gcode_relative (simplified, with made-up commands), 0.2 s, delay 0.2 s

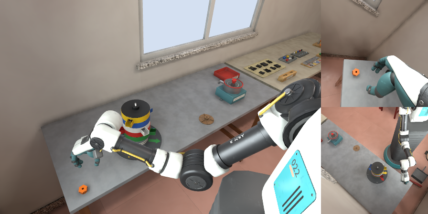R 605 -175 133, 0 -1 -100, 97 23 -1, 45, tips 15 16 124, 24 77 125, 6 77 125, -10 40 66, -21 39 59. Base. Camera 254 218 790, 15 -76 -63, -97 -22 3

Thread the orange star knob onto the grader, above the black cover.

G91 G1 X3.7 Y9.5 Z-26.6 A-0.1 B-0.1 C2.3 S45.9
